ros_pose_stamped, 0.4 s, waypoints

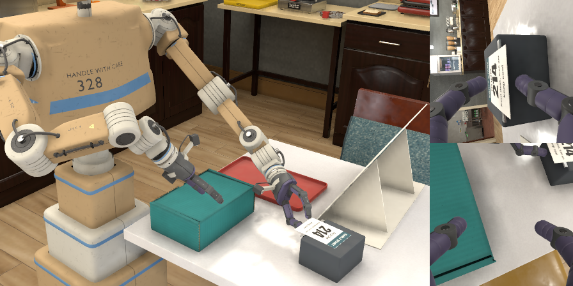R 516 -50 156, 37 56 -75, 92 -33 20, 70, tips 0 -44 146, 0 43 146. L 698 105 82, 84 -47 -28, -29 5 -96, 28, tips 0 23 146, 0 -22 146. Base. Camera 1237 -926 816, -57 71 -42, 77 63 2
right_pose: {position: {x: 0.5160, y: -0.0497, z: 0.1559}, orientation: {x: -0.744, y: -0.565, z: -0.336, w: 0.118}}
right_gripper: {position: 0.0701}
right_thumb: {thumb_x: 0.0000, thumb_y: -0.0440, thumb_z: 0.1463}
right_index: {index_x: 0.0000, index_y: 0.0427, index_z: 0.1465}
left_pose: {position: {x: 0.6981, y: 0.1048, z: 0.0824}, orientation: {x: -0.438, y: 0.669, z: -0.534, w: 0.275}}
left_gripper: {position: 0.0282}
left_thumb: {thumb_x: 0.0000, thumb_y: 0.0226, thumb_z: 0.1457}
left_index: {index_x: 0.0000, index_y: -0.0222, index_z: 0.1465}
base: {forward: 0.0000, left: 0.0000, turn_left: 0.000}

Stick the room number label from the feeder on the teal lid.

right_pose: {position: {x: 0.5153, y: -0.0494, z: 0.1555}, orientation: {x: -0.744, y: -0.565, z: -0.336, w: 0.119}}
right_gripper: {position: 0.0704}
right_thumb: {thumb_x: 0.0000, thumb_y: -0.0439, thumb_z: 0.1463}
right_index: {index_x: 0.0000, index_y: 0.0424, index_z: 0.1466}
left_pose: {position: {x: 0.7030, y: 0.1028, z: 0.0808}, orientation: {x: -0.446, y: 0.665, z: -0.531, w: 0.278}}
left_gripper: {position: 0.0263}
left_thumb: {thumb_x: 0.0000, thumb_y: 0.0205, thumb_z: 0.1457}
left_index: {index_x: 0.0000, index_y: -0.0202, index_z: 0.1465}
base: {forward: 0.0000, left: -0.0007, turn_left: 0.000}
